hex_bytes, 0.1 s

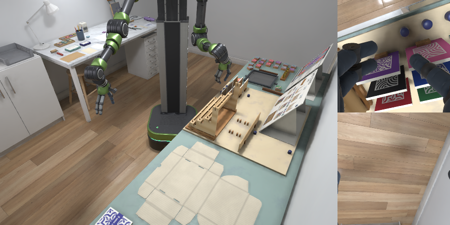R -387 777 1065, -5 98 -18, -32 -19 -93, 126, tips 0 -75 146, 12 74 147, -12 74 147. L 347 786 1358, -3 100 1, 87 2 50, 38, tips 0 28 145, 12 -27 147, -12 -27 146. Base. Camera 914, -2 61 79, 100 3 0

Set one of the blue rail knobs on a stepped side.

8008008008008008000008008008008008008008008008008488F783E8037E8714B33800800800800800800800800800800800800
